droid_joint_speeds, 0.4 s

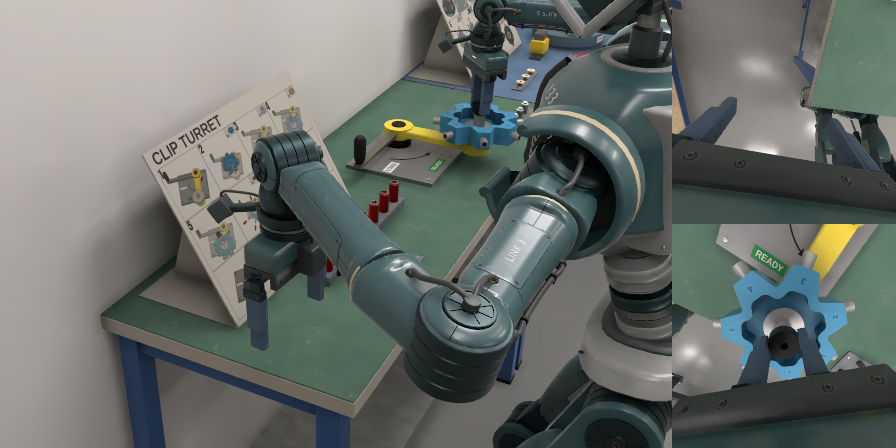R joints 86 78 -85 97 -91 91 -30, 422 -450 134, 0 0 -100, 75 -66 0, 34. L joints 113 98 -101 125 -86 101 -152, 302 418 181, 1 0 -100, 0 -100 0, 110. Torso joints 415. Base. Camera -195 1113 798, 46 -74 -50, -85 -53 1

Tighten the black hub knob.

[0.10, 0.00, -0.11, -0.01, 0.02, -0.02, 2.15, 0.75, 0.00, 0.00, 0.00, 0.00, 0.00, 0.00, 0.00, 0.00, -0.001, 0.000, 0.000, 0.000]
